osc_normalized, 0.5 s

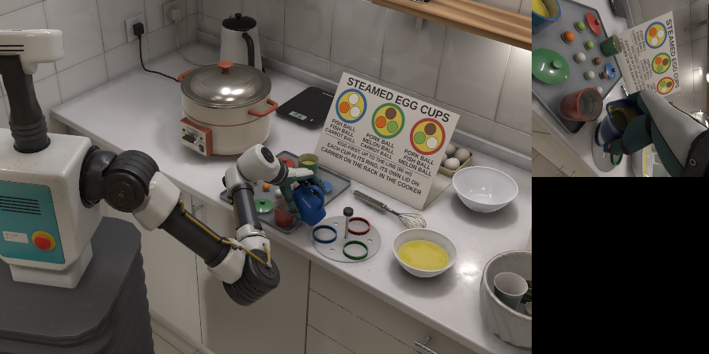R 389 -501 85, -14 -46 -88, 94 -35 4, 64, tips 18 5 126, 22 82 126, 4 85 126, -13 79 122, -27 88 110. Base. Camera -1059 -636 1236, 80 13 -59, 17 -99 0

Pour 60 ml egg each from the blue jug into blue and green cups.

[0.004, -0.002, -0.005, 0.000, 0.000, 0.000, -0.01, 0.000, 0.000, 0.000, 0.000, 0.000, 0.000, 0.000, 0.000, 0.000, 0.000, 0.000, 0.000, 0.000, 0.000, 0.000, 0.000, 0.000, 0.000]
